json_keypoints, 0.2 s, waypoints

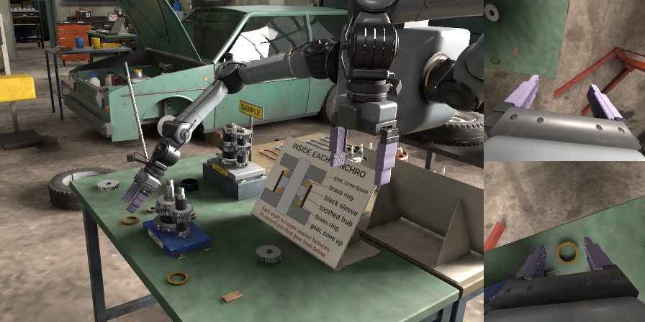R 614 -511 66, 63 -12 -77, -18 -98 0, 73. L 500 343 446, 0 0 -100, 0 100 0, 94. Base. Camera 1099 861 732, -53 -78 -34, -83 56 1
{"right": {"points": [538.3, -496.5, 158.5, 622.1, -465.0, 66.1, 605.3, -556.2, 66.3]}, "left": {"points": [499.6, 343.2, 566.2, 499.6, 400.3, 446.3, 499.6, 286.3, 446.2]}, "base": [0.0, 0.0, 0.000]}

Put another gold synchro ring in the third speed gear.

{"right": {"points": [538.1, -496.2, 153.3, 622.3, -465.0, 61.2, 605.0, -556.1, 61.2]}, "left": {"points": [499.7, 343.1, 566.3, 499.7, 400.1, 446.3, 499.7, 286.1, 446.3]}, "base": [0.1, 0.1, 0.000]}
